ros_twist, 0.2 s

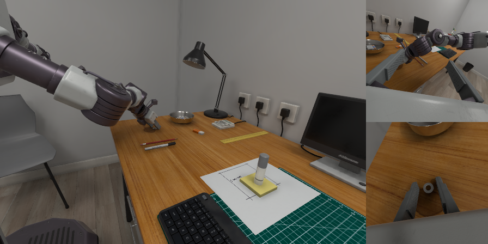R 618 111 8, 58 34 -74, 50 -86 0, 40. L 369 145 206, 65 -76 -7, -76 -65 5, 104. Camera 346 -697 348, 45 83 -34, 89 -46 4

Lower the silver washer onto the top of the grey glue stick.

right_twist: {linear: {x: 0.000, y: 0.000, z: -0.001}, angular: {x: 0.00, y: 0.00, z: 0.00}}
right_gripper: {position: 0.031}
left_twist: {linear: {x: 0.000, y: 0.000, z: 0.000}, angular: {x: 0.00, y: 0.00, z: 0.00}}
left_gripper: {position: 0.104}
